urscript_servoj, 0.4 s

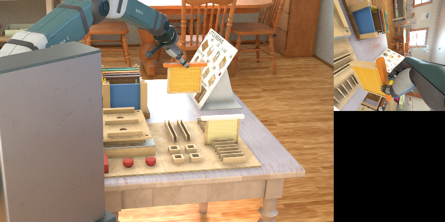R joints 75 61 52 14 -55, 254 -800 295, -37 -54 -76, 83 -56 0, 6, tips 16 32 124, 16 62 125, 7 44 64. Torso joints 716. Base. Camera -921 496 804, 65 -67 -37, -71 -70 2
servoj([1.3098, 1.0720, 0.9023, 0.2502, -0.9621])
rq_move(238)
set_thumb([0.016, 0.032, 0.124])
set_index([0.016, 0.062, 0.125])
set_middle([0.007, 0.044, 0.064])
set_torso([0.716])
set_base([0.000, 0.000, 0.0000])

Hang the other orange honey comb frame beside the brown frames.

servoj([1.3095, 1.0703, 0.9039, 0.2500, -0.9623])
rq_move(255)
set_thumb([0.016, 0.043, 0.121])
set_index([0.017, 0.051, 0.122])
set_middle([0.006, 0.044, 0.063])
set_base([0.125, -0.001, -0.0091])
